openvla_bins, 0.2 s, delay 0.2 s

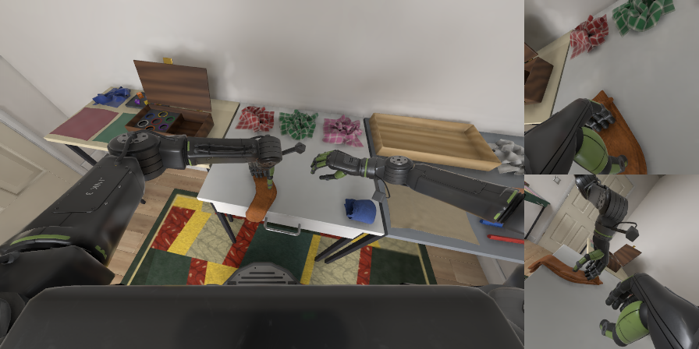R 201 -3 623, -44 32 84, -78 -60 -18, 24, tips 15 27 124, 21 66 125, 4 66 125, -13 67 122, -27 68 110. L 16 20 663, 8 76 65, 29 61 -74, 55, tips 15 -11 124, 21 -82 126, 4 -81 125, -13 -82 122, -27 -85 110. Base. Head 0 55. Camera 1362, 0 -57 -82

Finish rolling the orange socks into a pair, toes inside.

128 128 128 128 128 128 65 128 128 128 128 128 128 128 128 128 128 128 128 128 128 128 129 121 134 130 126 125 151 128 128 128 128 128 128 128 128 128 128 128 128 128 128 128 128 128 128 128 128
